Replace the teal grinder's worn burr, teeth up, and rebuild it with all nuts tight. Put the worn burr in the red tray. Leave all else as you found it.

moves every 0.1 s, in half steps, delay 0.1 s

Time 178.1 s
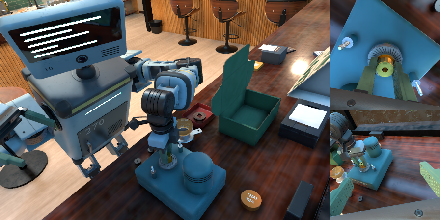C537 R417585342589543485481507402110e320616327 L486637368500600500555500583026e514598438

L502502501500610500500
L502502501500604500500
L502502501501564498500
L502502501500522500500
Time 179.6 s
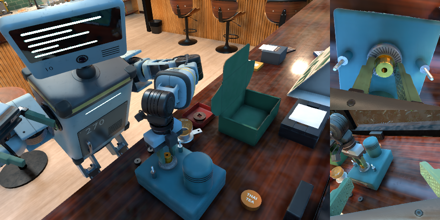C537 R418585343589543486481507402110e320616327 L487637368500600500560500580033e514595439

L498500499500390500500
L500498500500390500500
L500500500499390502500
L500500500499390502500
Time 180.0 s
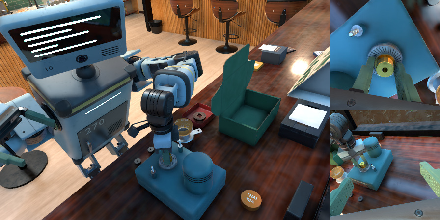C537 R418585342589543486481507402110e320616326 L487637368500600500482500598033e513592440

L500500500500390500500e494478505
L500498500500390500500
L500498500500390500500
L500500500500388500500
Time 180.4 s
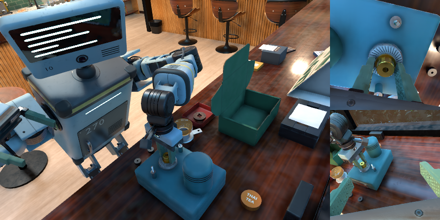C537 R418585342589543485481507402110e320616326 L487637368500600500415500553033e512587441

L501500498500390500500
L500500500500392500500
L500500500500394500500
L498500499498394501500
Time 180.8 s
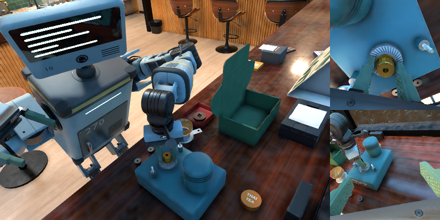C537 R418585342589543485481507402110e320616326 L487637368500600501404500473033e511584441

L500500500500392500500
L500500500500390500500
L500498500500390500500
L498498499499390502500
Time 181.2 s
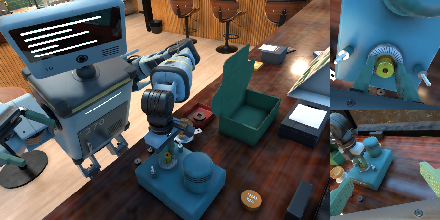C537 R418585342589543486481507402110e320616326 L487637368500600500454500411033e509581442

L500500500499390502500
L500500500500390500500
L500500500500394500500
L500500500499430502500
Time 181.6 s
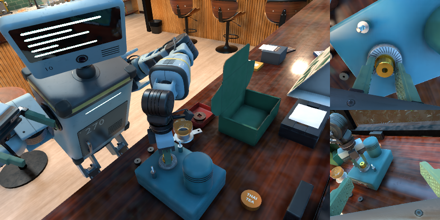C537 R418585343589543486481507402110e320616326 L487637368500600500534500406033e507576442

hold
L500500500500496500500
hold
hold
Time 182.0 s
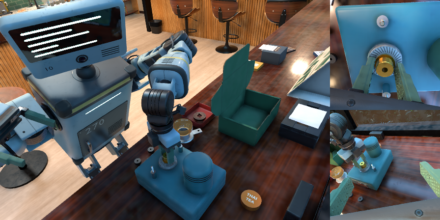C537 R418585343589543486481507402110e320616326 L487637368500600500553500415033e507576442

L500500500500500500487
hold
hold
hold
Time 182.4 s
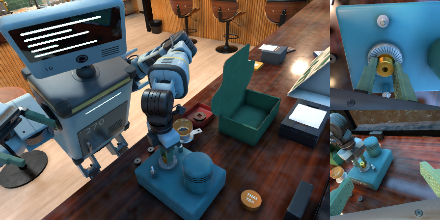C537 R418585342589543486481507402110e320616326 L486637368500600500553500415026e507576442

L502500501500506500493
L502500501500542500504
L502500501501584498500
L502500501501604498500e509516499
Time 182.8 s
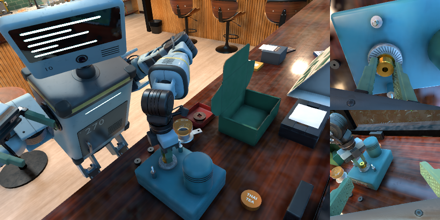C537 R417585342589543485481507402110e320616326 L486637368500600500524500403026e508578442

L502500501500610500500
L502500501500610500500
L502500501501610498500
L502500501499610498500
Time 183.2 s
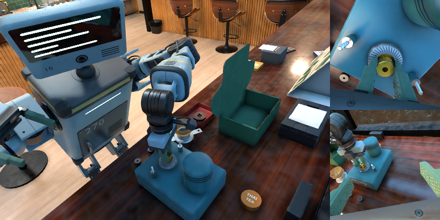C537 R417585342589543486481507402110e320616326 L486637368500600500445500417026e510582441

L502500501500610500500
L502500499500610500500
L502500499500610500500e505516497
L502500499498610499500
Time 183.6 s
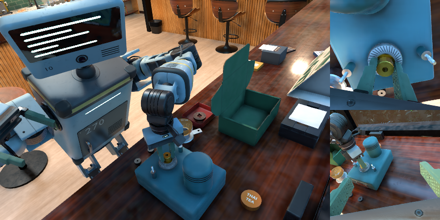C537 R417585343589543485481507402110e320616327 L486637368500600500401500485026e512587441

L502500501498610499500
L502500501501612498500
L500502500501612498500
L500502500498610499500
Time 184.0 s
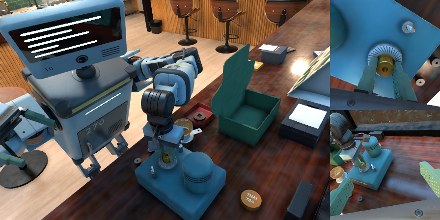C537 R418585342589543485481507402110e320616327 L487637368500600500423500563026e513591440

L500502500498610499500e502508499
L500502500498610499500
L500502500501610498500
L500502500501610498500
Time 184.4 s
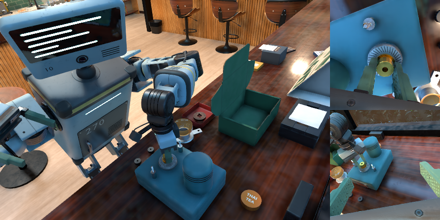C537 R418585342589543486481507402110e320616327 L487637368500600500494500600026e513593439

L500502500500610500500
L500502500500612500500
L500502500500612500500
L501502502500610500500
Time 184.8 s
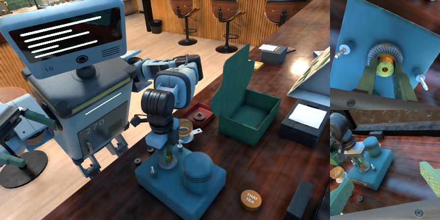C537 R418585342589543485481507402110e320616327 L487637368500600500570500571026e514596439

L501502502500604500500e502504501
L501502502500568500500
L501502502500526500500
hold
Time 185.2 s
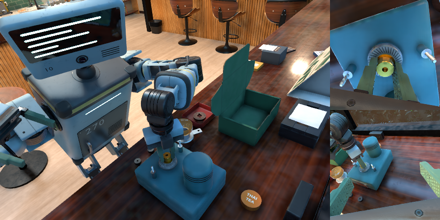C537 R417585342589543486481507402110e320616327 L486637368500600500596500528026e514597438

hold
L500500500500500500500
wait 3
L502500501500454500510
L501502502500408500507
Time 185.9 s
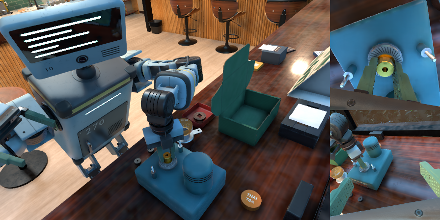C537 R418585342589543486481507402110e320616327 L486637368500600500595500531026e514597438

L502502501500390500500
L500500500500390500500
L498498499499390502500
L498500499499390502500e499484504
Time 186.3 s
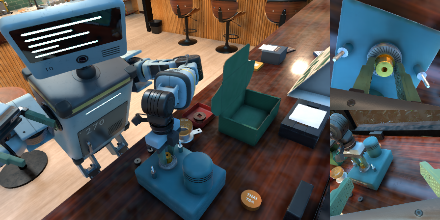C537 R418585342589543486481507402110e320616327 L487637368500600500543500590033e514595439

L500500500500390500500
L500498500500388500500
L500500500500388500500
L500500500499390502500
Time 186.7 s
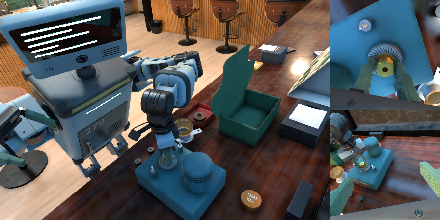C537 R418585342589543485481507402110e320616327 L486637368500600500461500592033e513592440

L500500500499390502500
L500500500500390500500e494478505
L500500500500390500500
L500498500500390500500
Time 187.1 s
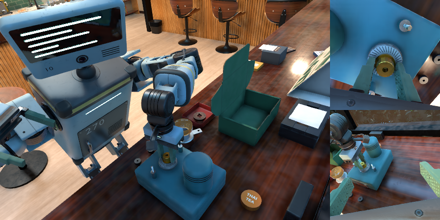C537 R418585343589543486481507402110e320616327 L487637368500600500406500533033e512588441

L500500500500390500500
L501500498500390500500
L500500500499390502500
L500500500499390502500e492476506
